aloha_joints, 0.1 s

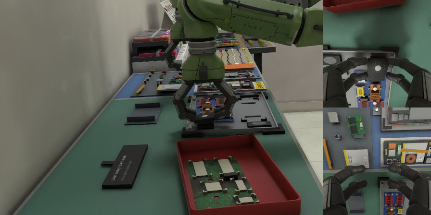R joints -5 -13 60 66 120 148 -54, 484 -163 74, 0 0 -100, -100 2 0, 45, tips 19 -31 131, 18 30 131, -18 30 130, -18 -30 130. L joints -5 -26 61 73 128 135 -47, 435 175 28, 1 2 -100, 100 -1 1, 40, tips 18 30 131, 18 -27 130, -18 -27 130, -18 29 131. Torso joints 708. Base. Camera 419 1044 324, 12 -95 -29, -99 -10 -8
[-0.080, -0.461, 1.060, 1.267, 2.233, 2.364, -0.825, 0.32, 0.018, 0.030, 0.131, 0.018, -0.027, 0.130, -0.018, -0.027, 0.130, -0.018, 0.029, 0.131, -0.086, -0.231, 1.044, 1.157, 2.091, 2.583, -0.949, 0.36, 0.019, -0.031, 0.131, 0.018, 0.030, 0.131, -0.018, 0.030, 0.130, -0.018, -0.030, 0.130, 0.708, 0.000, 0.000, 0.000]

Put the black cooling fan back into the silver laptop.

[-0.086, -0.454, 1.017, 1.284, 2.261, 2.314, -0.785, 0.20, 0.018, 0.026, 0.130, 0.018, -0.021, 0.129, -0.018, -0.021, 0.129, -0.018, 0.020, 0.128, -0.086, -0.231, 1.044, 1.156, 2.091, 2.582, -0.949, 0.36, 0.019, -0.031, 0.131, 0.018, 0.031, 0.131, -0.018, 0.030, 0.130, -0.018, -0.031, 0.130, 0.708, 0.000, 0.000, 0.000]
